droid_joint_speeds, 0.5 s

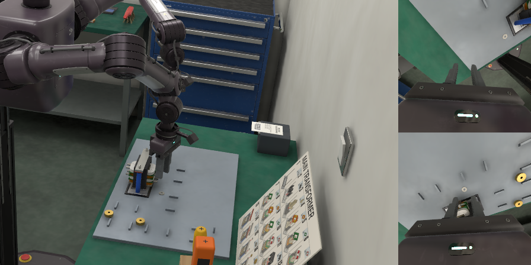R joints 108 10 -125 98 -56 14 15, 449 -30 89, -1 0 -100, -33 -95 0, 31. L joints 123 57 -131 121 -70 8 -74, 406 261 147, 0 0 -100, -68 -73 0, 31. Torso joints 740. Base. Camera 618 -1462 975, -5 89 -46, 99 11 12

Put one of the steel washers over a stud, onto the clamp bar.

[-0.13, -0.06, -0.08, -0.11, 0.08, -0.08, -0.15, 0.72, 0.00, 0.00, 0.00, 0.00, 0.00, 0.00, 0.00, 0.72, 0.000, 0.000, 0.000, 0.000]
